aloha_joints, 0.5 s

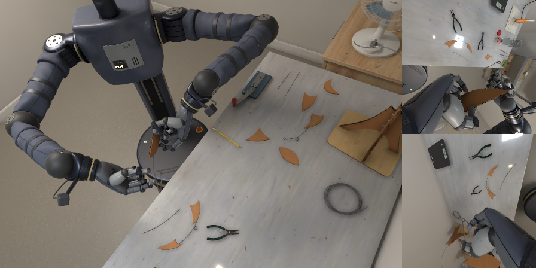R joints 86 22 -71 69 -66 55 -56, 655 69 1175, 3 100 8, 25 7 -97, 17, tips 15 24 125, 15 70 125, 6 43 74, -10 40 66, -22 39 59. L joints 99 60 -90 111 115 -44 137, 540 93 1173, 20 -98 0, -29 -6 96, 24, tips 17 -20 107, 17 -73 108, 6 -45 64, -10 -43 56, -22 -42 51. Torso joints 703. Camera 980 249 1820, -55 -3 -84, 17 98 -14
[1.734, 1.052, -1.564, 1.933, 2.014, -0.767, 2.386, 0.25, 0.017, -0.020, 0.107, 0.017, -0.073, 0.108, 0.006, -0.045, 0.064, -0.010, -0.043, 0.056, -0.022, -0.042, 0.051, 1.493, 0.383, -1.246, 1.209, -1.153, 0.968, -0.983, 0.18, 0.015, 0.024, 0.125, 0.015, 0.070, 0.125, 0.006, 0.043, 0.074, -0.010, 0.040, 0.066, -0.022, 0.039, 0.059, 0.703]

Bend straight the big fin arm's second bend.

[1.735, 1.051, -1.565, 1.935, 2.012, -0.766, 2.390, 0.09, 0.018, -0.034, 0.102, 0.019, -0.060, 0.103, 0.006, -0.045, 0.064, -0.010, -0.043, 0.056, -0.022, -0.042, 0.051, 1.498, 0.380, -1.279, 1.274, -1.228, 0.861, -0.885, 0.18, 0.015, 0.024, 0.125, 0.015, 0.070, 0.125, 0.006, 0.043, 0.074, -0.010, 0.040, 0.066, -0.022, 0.039, 0.059, 0.703]
